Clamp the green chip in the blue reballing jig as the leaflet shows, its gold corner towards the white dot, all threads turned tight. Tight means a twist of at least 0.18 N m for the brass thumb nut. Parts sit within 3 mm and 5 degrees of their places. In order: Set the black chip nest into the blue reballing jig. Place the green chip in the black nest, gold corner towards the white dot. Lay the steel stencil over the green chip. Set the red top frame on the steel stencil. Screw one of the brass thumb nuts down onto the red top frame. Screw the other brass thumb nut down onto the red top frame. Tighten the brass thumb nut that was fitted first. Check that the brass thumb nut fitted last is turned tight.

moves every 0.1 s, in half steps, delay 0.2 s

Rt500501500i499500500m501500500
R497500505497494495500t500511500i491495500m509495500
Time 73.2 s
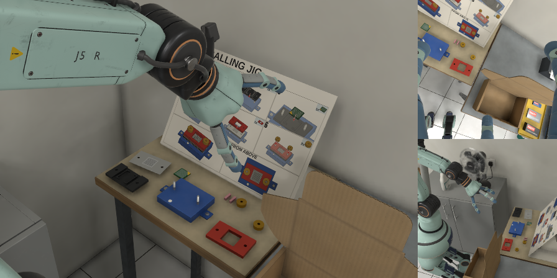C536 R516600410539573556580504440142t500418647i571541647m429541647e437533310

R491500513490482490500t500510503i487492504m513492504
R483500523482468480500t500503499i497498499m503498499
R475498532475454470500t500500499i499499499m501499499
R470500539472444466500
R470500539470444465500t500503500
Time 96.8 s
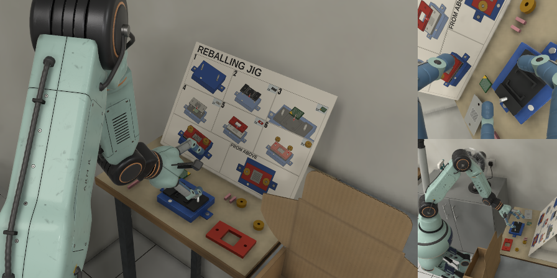C536 R495672463551561561449579464082t500448647i544526646m462522646e464555389

R494492517546566542500t500512500m509494500
R496498518544568542500t500512500m504497500
R496498518544568542500t500512500m504498500
R494500517547568540500t500502499i493496500m505498499
R494500519549570541500t500504500i495497500m502499500
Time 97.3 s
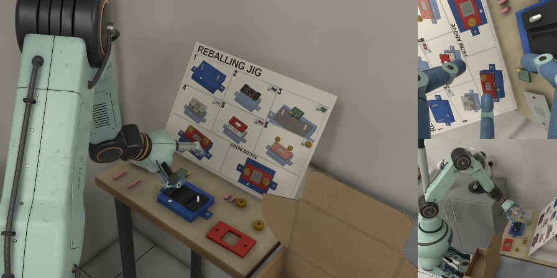C536 R494669468563560550422550538064t500466647i546527646m472516646e459557392

R496498520549572541500t500503500i489494500
R496498518549572539500i490494500
R496498518552574537500i490494500
R498498520553578540500i490494500
R498500520551576539500t500504499i497498499m505497498
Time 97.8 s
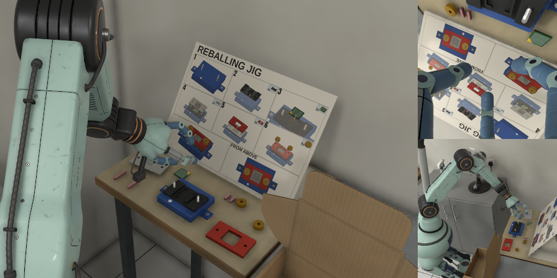C536 R493669472568565533463492593049t500470646i533519646m475515646e457561396

R498498518552578537500t500509497i492495497m511494496
R499498516550582537500t500501500i499499500m501500500
R498498518548584536500t500496501i498499501m495503502
R500498518546582536500t500494502i500500502
R500498518546584536500
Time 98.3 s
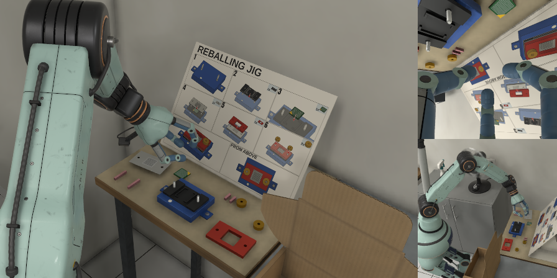C536 R492669477561577516545450574040t500473646i527515646m478513646e458565399

R501498516542586533500
R501500516538588534500
R501502516536586534500
R501502516536586534500
R501510516530588535500
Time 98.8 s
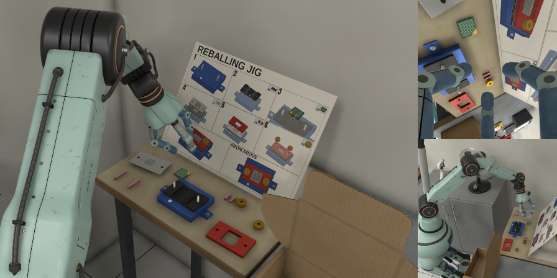C536 R491669482541591505591459492044t500470647i526515647m474515647e463569402

R503518515521584535500
R503522515517584534500
R503526515516582532500
R501544513510574531500
R502562511505562527500
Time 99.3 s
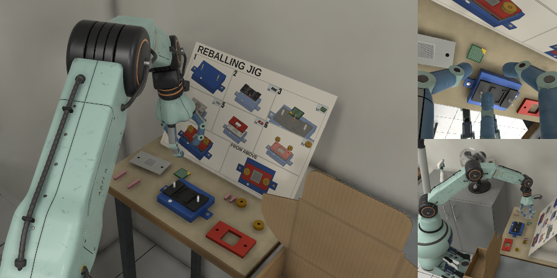C536 R491674486513599503560494420044t500470647i526515647m474515647e471576405

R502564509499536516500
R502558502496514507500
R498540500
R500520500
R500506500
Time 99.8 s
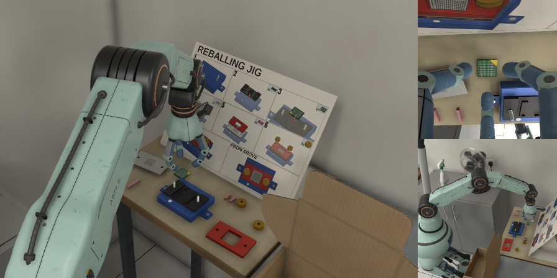C536 R490689487500600500532500405044t500470647i526515647m474515647e476587411

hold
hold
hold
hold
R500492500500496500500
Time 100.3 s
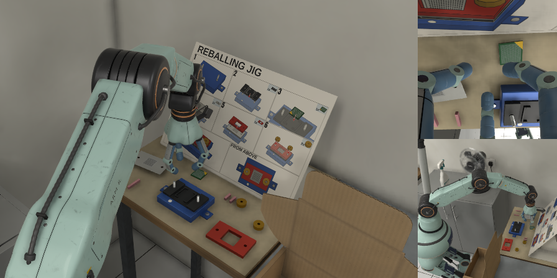C536 R490690487500600500533500406044t500470647i526515647m474515647e476588411

R500486500500486500500
R502488498500462500500
R506492499500436498500
R508496500500412498500
R511500498498396500500
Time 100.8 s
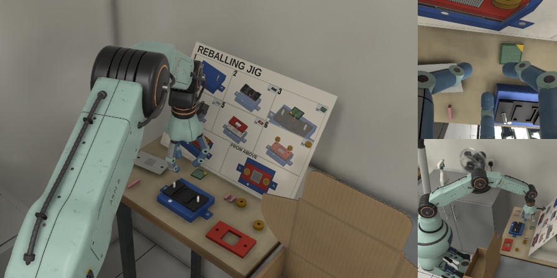C536 R491687487500600501558500418044t500470647i526515647m474515647e476586410

R511500498498390500500
R511500498500388500500
R511500498500386500500
R511500498498390500500
R511500498498388500500
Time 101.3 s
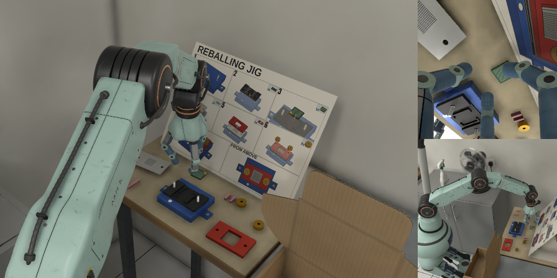C536 R494687487500600501600500508044t500470647i526515647m474515647e477586410

R508500500500388500500
R508500500500388500500
R511500498498388500500
R511500498498390500500
R508500500500392500500
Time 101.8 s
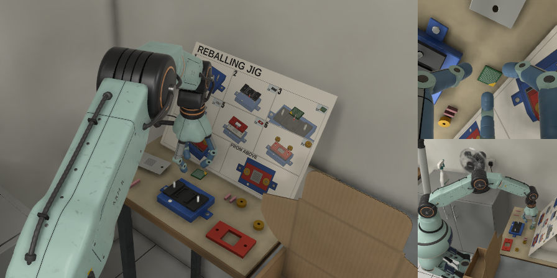C536 R497687486500600500541500591044t500470647i526515647m474515647e478587410

R508502500500402500500
R509504498498418500500
R504510499498448500500
R502514500498476500500
R500512500
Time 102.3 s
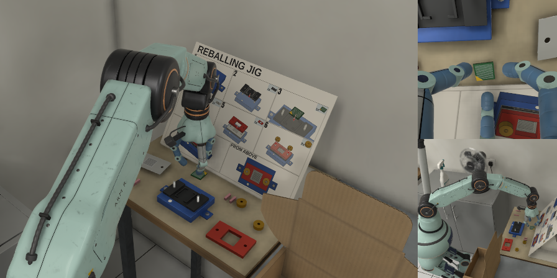C536 R499688486500600500461500592044t500470647i526515647m474515647e479588410

R500504500500498500500
hold
hold
hold
R504504501
R506508499
